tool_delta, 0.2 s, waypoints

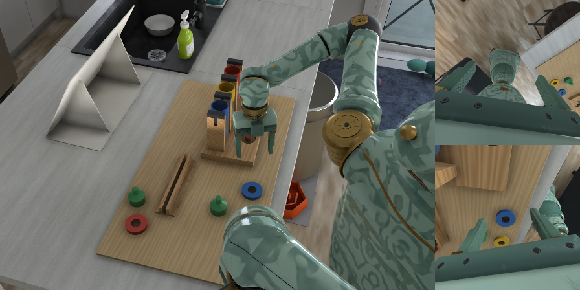R 107 967 925, 4 98 -19, 99 -2 14, 79. L 47 686 306, 0 100 0, -40 0 92, 110. Base. Camera 1983, 0 71 70, 100 0 0

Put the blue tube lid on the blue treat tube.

R462490533499495491500 L500500500 B500500500
